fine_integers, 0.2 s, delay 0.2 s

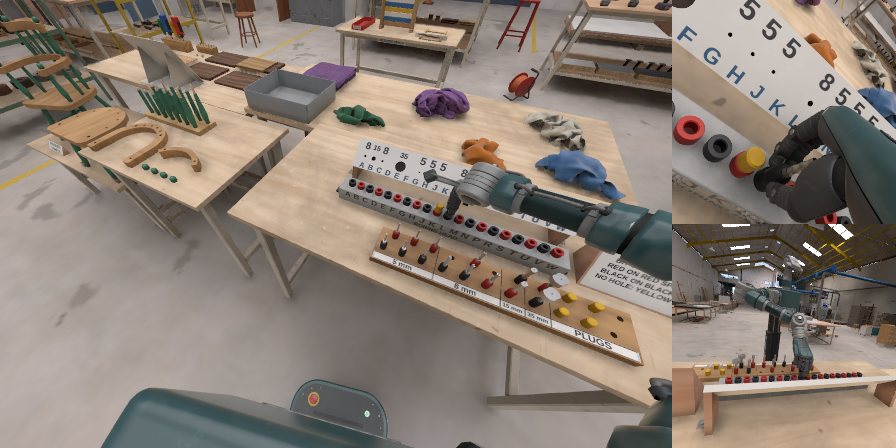R 648 -222 85, 2 -5 -100, 97 -25 3, 11, tips 15 31 124, 24 57 125, 6 56 125, -10 43 56, -22 42 51. Base. Camera 126 12 612, 60 13 -79, 22 -98 0
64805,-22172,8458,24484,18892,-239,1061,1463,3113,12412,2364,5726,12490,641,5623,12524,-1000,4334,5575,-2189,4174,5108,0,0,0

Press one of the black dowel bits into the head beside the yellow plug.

64678,-22243,8652,24496,18900,-251,976,1485,3037,12405,2299,5793,12478,633,5666,12537,-1012,4361,5555,-2123,4098,5195,11,3,5
